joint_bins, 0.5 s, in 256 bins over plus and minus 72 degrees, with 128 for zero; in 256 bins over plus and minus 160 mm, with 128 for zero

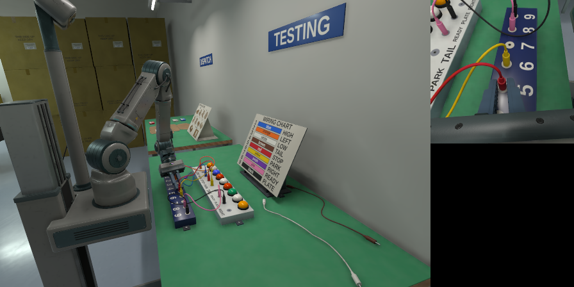R joints -37 40 17 136 -54 61 2, 302 97 52, 15 -75 -65, -98 -20 0, 13. Torso joints 486. Base. Camera 196 -852 514, 28 92 -28, 95 -30 -6

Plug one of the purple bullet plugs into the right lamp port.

127 126 129 127 131 131 126 64 128 128 128 128
